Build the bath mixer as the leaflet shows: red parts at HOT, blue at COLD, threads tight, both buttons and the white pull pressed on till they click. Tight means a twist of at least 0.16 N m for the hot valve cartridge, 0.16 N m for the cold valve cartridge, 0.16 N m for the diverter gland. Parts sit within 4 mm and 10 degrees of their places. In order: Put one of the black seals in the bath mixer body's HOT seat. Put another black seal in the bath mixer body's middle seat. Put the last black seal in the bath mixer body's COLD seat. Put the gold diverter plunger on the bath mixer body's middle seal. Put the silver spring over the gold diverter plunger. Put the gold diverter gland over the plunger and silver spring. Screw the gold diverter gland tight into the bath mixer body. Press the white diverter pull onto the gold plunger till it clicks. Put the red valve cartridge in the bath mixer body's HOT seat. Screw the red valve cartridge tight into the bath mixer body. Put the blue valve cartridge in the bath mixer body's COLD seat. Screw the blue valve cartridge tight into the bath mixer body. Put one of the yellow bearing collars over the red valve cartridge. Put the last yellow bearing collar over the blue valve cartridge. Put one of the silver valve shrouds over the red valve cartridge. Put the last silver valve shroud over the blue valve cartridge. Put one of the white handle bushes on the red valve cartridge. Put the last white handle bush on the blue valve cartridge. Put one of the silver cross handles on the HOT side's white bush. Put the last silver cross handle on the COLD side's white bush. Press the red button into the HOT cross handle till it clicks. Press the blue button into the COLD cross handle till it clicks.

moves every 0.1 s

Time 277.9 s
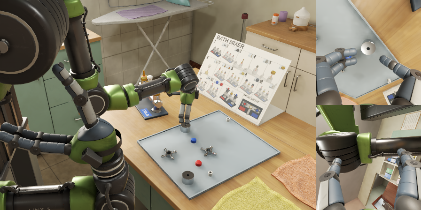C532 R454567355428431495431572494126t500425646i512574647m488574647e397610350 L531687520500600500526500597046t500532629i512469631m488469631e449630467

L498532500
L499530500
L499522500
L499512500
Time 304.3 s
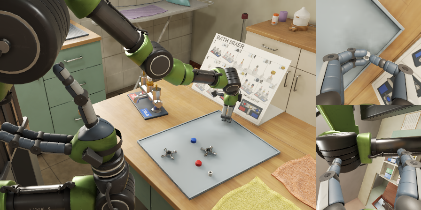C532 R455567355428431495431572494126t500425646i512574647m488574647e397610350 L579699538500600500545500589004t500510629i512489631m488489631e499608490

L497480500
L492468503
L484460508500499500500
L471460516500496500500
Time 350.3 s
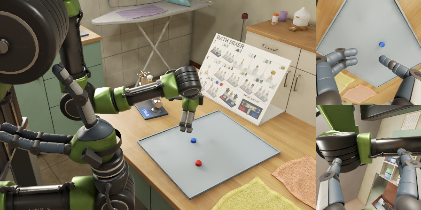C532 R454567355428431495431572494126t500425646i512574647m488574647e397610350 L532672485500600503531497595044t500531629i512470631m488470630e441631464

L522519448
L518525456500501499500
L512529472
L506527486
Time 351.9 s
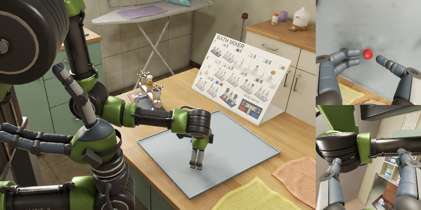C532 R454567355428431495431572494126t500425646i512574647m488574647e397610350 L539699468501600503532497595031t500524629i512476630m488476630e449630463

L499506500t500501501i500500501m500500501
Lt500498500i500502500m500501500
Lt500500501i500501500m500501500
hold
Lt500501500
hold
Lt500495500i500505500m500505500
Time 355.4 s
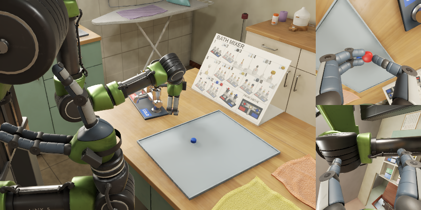C532 R454567355428431495431572494126t500425646i512574647m488574647e397610350 L518673518501600501521499598014t500516628i512485630m488484630e437630462

L475483560501496500500
L474483560500496500500t500497500m500504498
L474483559500496501500
L475482559500496501500
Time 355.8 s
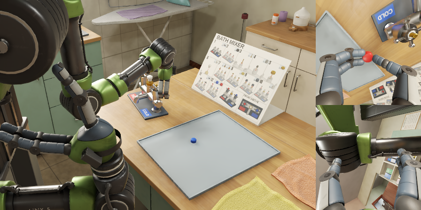C532 R454567355428431495431572494126t500425646i512574647m488574647e397610350 L509667538501600500517500599014t500516630i512485630m488485630e442631464

L475483558501496501500
L475483559501497500500t500495498i500505498m500505498
L474482559501497500500
L474482559500496500500
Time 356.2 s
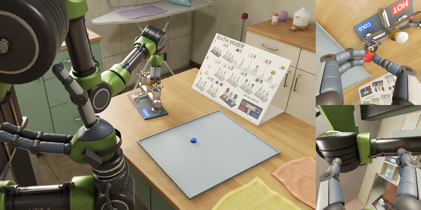C532 R454567355428431495431572494126t500425646i512574647m488574647e397610350 L500662558501600500513500599014t500516630i512485631m488485630e449630472

L474482559500496500500
L474482559500496501500
L474482559501496501500
L475486557501496501500
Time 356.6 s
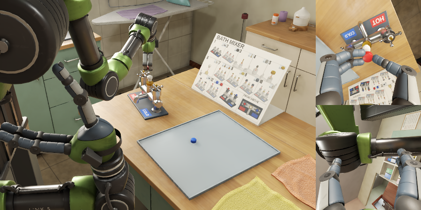C532 R454567355428431495431572494126t500425646i512574647m488574647e397610350 L491656579500600500508500600014t500516630i512486631m488485630e454628486

L477494553501496500500
L482505541
L488516524
L495518510
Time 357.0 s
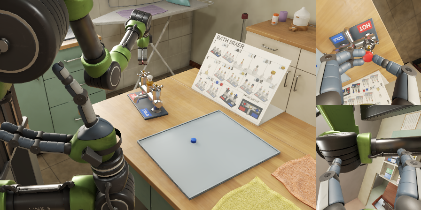C532 R454567355428431495431572494126t500425646i512574647m488574647e397610350 L486658592500600500505500600014t500516630i512486631m488485630e455624496

L498513502
hold
hold
hold
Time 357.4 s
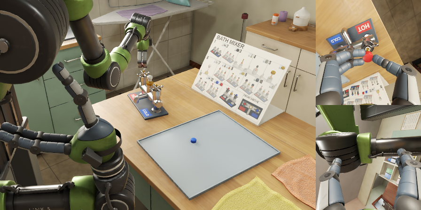C532 R454567355428431495431572494126t500425646i512574647m488574647e397610350 L485661592500600500505500600014t500516630i512486631m488485630e455624496

L499504498502500500500
L499509498504500500500
L499514498505500500500
L500515498
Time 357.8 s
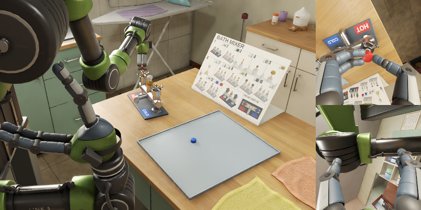C532 R454567355428431495431572494126t500425646i512574647m488574647e397610350 L485664592500600504505496600014t500516630i512486631m488485630e454625494

L500514499
L500511499
L499509499
L499507499
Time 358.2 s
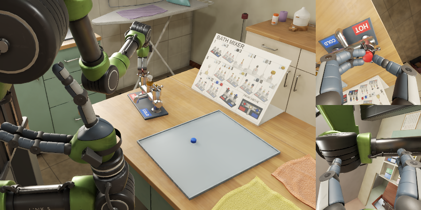C532 R454567355428431495431572494126t500425646i512574647m488574647e397610350 L485668592500600505505495600014t500516630i512486631m488485630e454626492

L499505499
hold
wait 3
L500500500
hold
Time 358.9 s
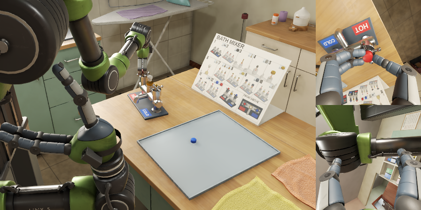C532 R454567355428431495431572494126t500425646i512574647m488574647e397610350 L485669592500600505505495600014t500516630i512486630m488485630e454626492

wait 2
Lt500497498i500502499m500503498
Lt500499500i500501500m500501500
Lt500501500i500499500m500499500
L499500499t500503500i500497500m500497500
Lt500504500i500496500m500496500
Lt500507500i500493500m500494500
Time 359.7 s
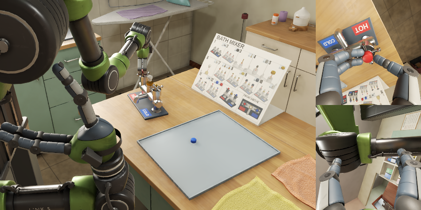C532 R454567355428431495431572494126t500425646i512574647m488574647e397610350 L485669592500600505505495600021t500520630i512482631m488481631e454626492

hold
hold
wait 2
L500496499
L500489499
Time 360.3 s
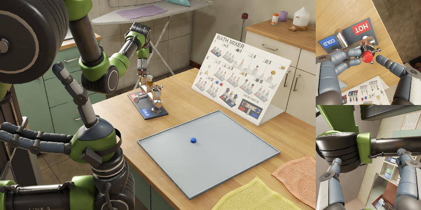C532 R454567355428431495431572494126t500425646i512574647m488574647e397610350 L485669592500600505505495600030t500524630i512477631m488477631e454626492

L502479495
L507470485
L514470472
L523482458
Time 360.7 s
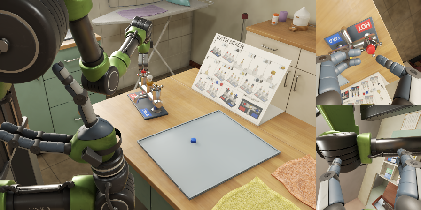C532 R454567355428431495431572494126t500425646i512574647m488574647e397610350 L487661589500600505505495600030t500524630i512477631m488477631e454626491

L528496448
L531507443
L532510442499500500500
L532512442
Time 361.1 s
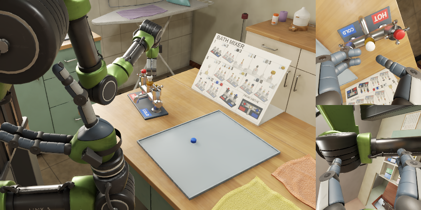C532 R454567355428431495431572494126t500425646i512574647m488574647e397610350 L498661571500600505505495600030t500524630i512477631m488477631e453629480

L532512442
L532512442499500500500
L532512442
L532512443
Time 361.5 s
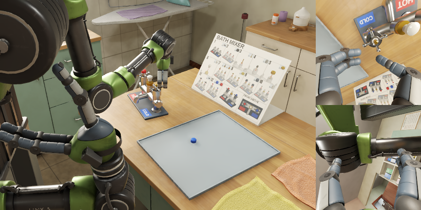C532 R454567355428431495431572494126t500425646i512574647m488574647e397610350 L509665551500600505505495600030t500524630i512477631m488477631e449630471

L532512443
L532511443499500499500
L532512442
L531512442
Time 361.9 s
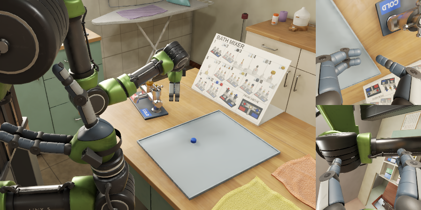C532 R454567355428431495431572494126t500425646i512574647m488574647e397610350 L520669532500600505505495600030t500524630i512477631m488477631e447630467

L532512443498500500500
L532512443
L531514445
L528520449
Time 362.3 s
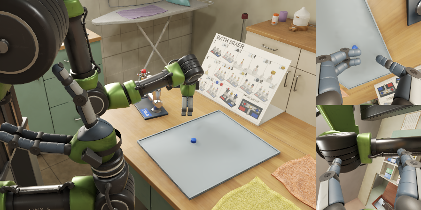C532 R454567355428431495431572494126t500425646i512574647m488574647e397610350 L532674512500600504505496600030t500524630i512477631m488477631e449630467

L522526459
L514528475499500499500
L506525488
L501516497
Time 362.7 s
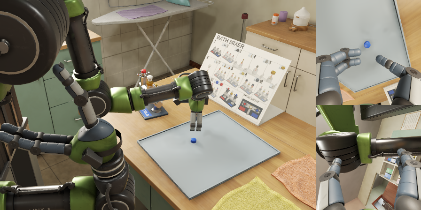C532 R455567355428431495431572494126t500425646i512574647m488574647e397610350 L538683502500600503505497600030t500524630i512477631m488477631e452630466

L499508499
hold
hold
hold
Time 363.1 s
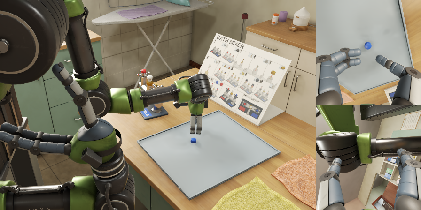C532 R454567355428431495431572494126t500425646i512574647m488574647e397610350 L538685501500600503505497600030t500524630i512477631m488477631e452630466

L500509500
L499519501
L499532501
L499539501
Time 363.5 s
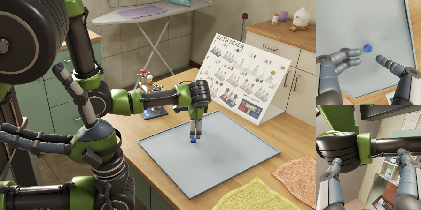C532 R454567355428431495431572494126t500425646i512574647m488574647e397610350 L538692502500600503505497600030t500524630i512477631m488477631e452630466

L499536500
L499527500
L499514499
hold
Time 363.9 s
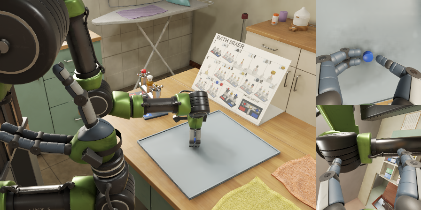C532 R455567355428431495431572494126t500425646i512574647m488574647e397610350 L538701502500600503505497600030t500524630i512477631m488477631e453630466

hold
hold
Lt500495500i500504500m500504500
Li500505500m500505500
Lt500495500i500505500m500505500
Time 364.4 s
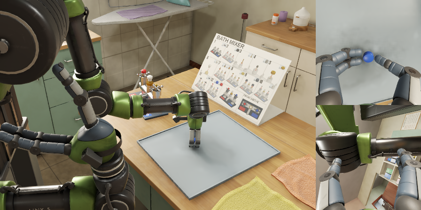C532 R454567355428431495431572494126t500425646i512574647m488574647e397610350 L538701501500600503505497600024t500521630i512480631m488480631e453630466

Lt500495500i500505500m500505500
Lt500495500i500505500m500505500
Lt500495500i500505500m500505500
Lt500499499i500501499m500501499
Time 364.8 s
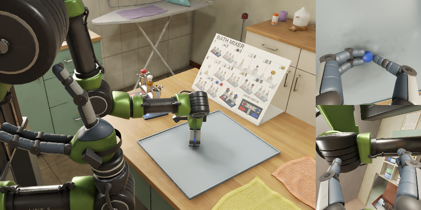C532 R454567355428431495431572494126t500425646i512574647m488574647e397610350 L538701501500600503505497600015t500517630i512485631m488484631e453630466

Lt500497497i500502498m500502498
Lt500495496i500503497m500503497
L500498500t500494497i500504498m500504498
L500495500
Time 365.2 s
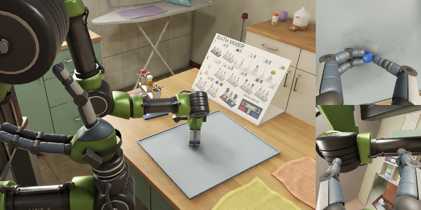C532 R454567355428431495431572494126t500425646i512574647m488574647e397610350 L538701501500600503505497600015t500516629i512484630m488484630e453630466

L500487501
L498478502t500496498
L494465508
L489455516
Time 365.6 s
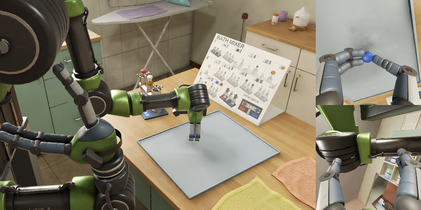C532 R455567355428431495431572494126t500425646i512574647m488574647e397610350 L537693503500600503505497600014t500516629i512484630m488484631e452630466

L481453529
L474457540499500500500
L468463547
L466466551
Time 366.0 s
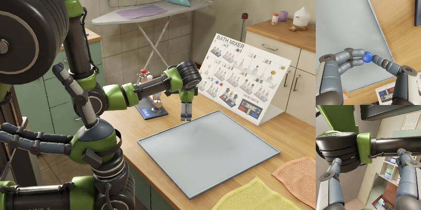C532 R454567355428431495431572494126t500425646i512574647m488574647e397610350 L528678516501600501505499600014t500516629i512484630m488484631e447630466

L466467552500500501500
L466467552500500501500
L466467552
L466467551
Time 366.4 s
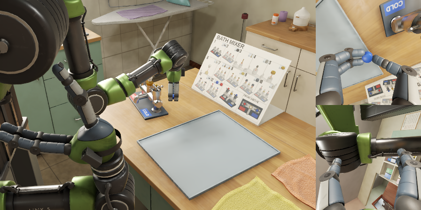C532 R454567355428431495431572494126t500425646i512574647m488574647e397610350 L517667534500600501505499600014t500516629i512484630m488484631e447630467

L466467552500500500500
L466468551
L466474550
L469483546500500501500
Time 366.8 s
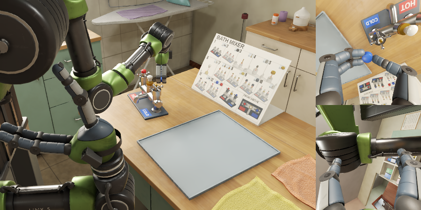C532 R454567355428431495431572494126t500425646i512574647m488574647e397610350 L505657551501600500505500600014t500516629i512484630m488484631e450630472

L478500533
L488513518
L495516506
L498510501
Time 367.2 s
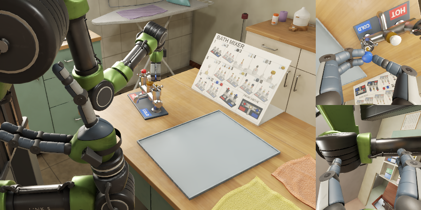C532 R454567355428431495431572494126t500425646i512574647m488574647e397610350 L501660558500600500505500600014t500516629i512484630m488484631e451630475

hold
L500501499
Lt500497499i500504498m500505497
L500500499
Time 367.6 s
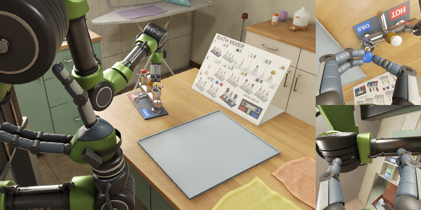C532 R454567355428431495431572494126t500425646i512574647m488574647e397610350 L501661558500600500505500600014t500516629i512485630m488484630e450630474

hold
L499500499
L499505499499500500500
L499511499497500500500
